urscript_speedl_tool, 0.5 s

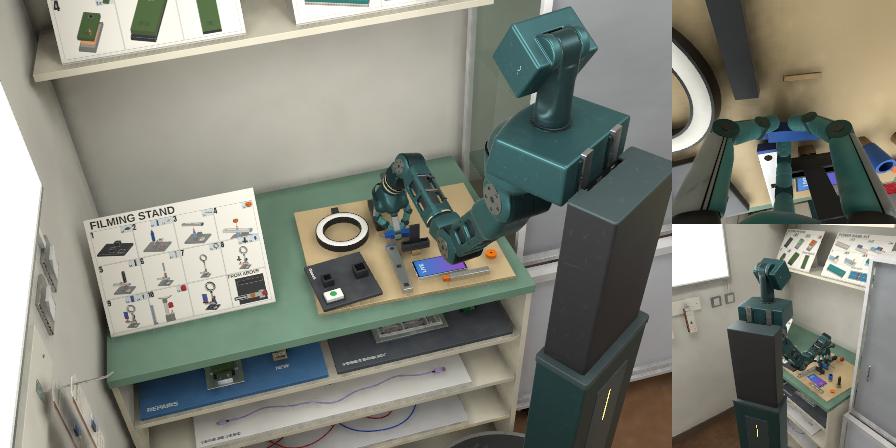R 72 1335 1575, 12 99 1, 91 -11 -40, 18, tips 0 -15 150, 13 7 150, -19 11 152. Base. Camera 1375, -4 64 77, 100 7 0

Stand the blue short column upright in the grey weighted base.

speedl(in_tool([-0.005, -0.010, -0.041, -0.41, 0.24, -0.39]), a=5)
rq_move(250)
set_thumb([0.000, 0.000, 0.000])
set_index([0.000, 0.000, 0.000])
set_middle([0.000, 0.000, 0.000])
set_base([0.000, 0.000, 0.000])
